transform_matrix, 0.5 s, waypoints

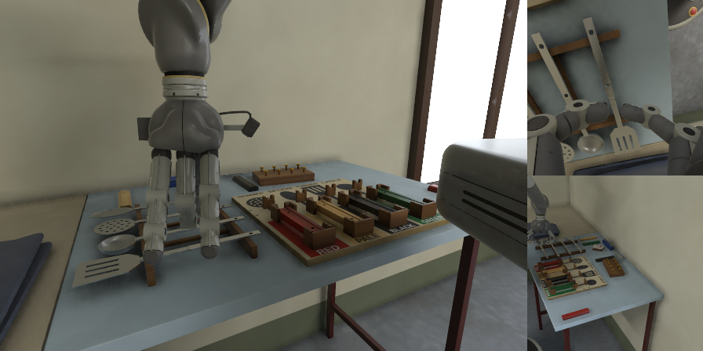R 247 470 72, -6 2 -100, -99 -12 6, 13, tips 0 -20 157, 30 125 157, 0 17 160, -30 122 160. Camera -166 371 248, 97 -2 -26, -3 -100 -2
matrix: 0.118 -0.991 -0.058 0.247 -0.993 -0.120 0.021 0.470 -0.028 0.055 -0.998 0.072; gripper: 0.013; thumb: 0.000 -0.020 0.157; index: 0.030 0.125 0.157; middle: 0.000 0.017 0.160; ring: -0.030 0.122 0.160

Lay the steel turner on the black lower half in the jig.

matrix: 0.394 -0.917 -0.052 0.232 -0.919 -0.394 -0.020 0.513 -0.003 0.056 -0.998 0.051; thumb: 0.000 -0.020 0.158; ring: -0.030 0.126 0.156
